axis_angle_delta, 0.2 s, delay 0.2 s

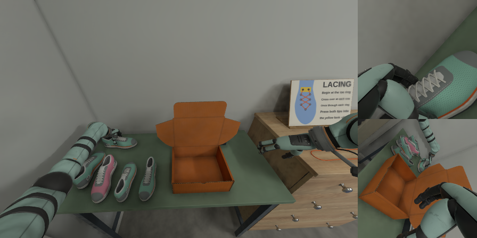R 443 -268 1065, 32 0 -95, 17 98 6, 58, tips 13 4 105, 18 75 106, 3 75 105. L 635 484 844, 0 0 -100, -99 -14 0, 47, tips 12 -5 105, 18 -66 105, 4 -65 106. Base. Camera 141 12 1403, 81 12 -58, 13 -99 -1

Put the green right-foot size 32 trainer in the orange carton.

right position: 0.0 0.0 0.0; gripper: 5.8; thumb: 0.0 0.0 0.0; middle: 0.0 0.0 0.0
left position: 0.0 0.0 0.9; gripper: 2.8; thumb: 0.4 -4.2 -1.2; index: -0.1 2.5 -0.7; middle: 0.0 1.3 -0.4
base: 0.0 0.0 0.0
